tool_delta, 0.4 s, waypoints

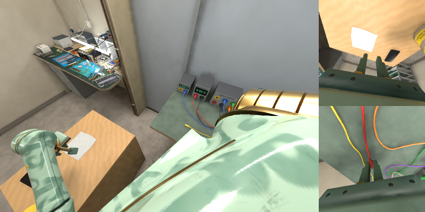R 511 609 195, 34 92 -20, 51 0 86, 10. L -458 517 147, -38 91 16, -36 1 -93, 26. Base. Head -40 52. Camera 660, 0 78 62, 100 0 0

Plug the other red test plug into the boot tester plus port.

R502520430487500472490 L500500500 B500500500
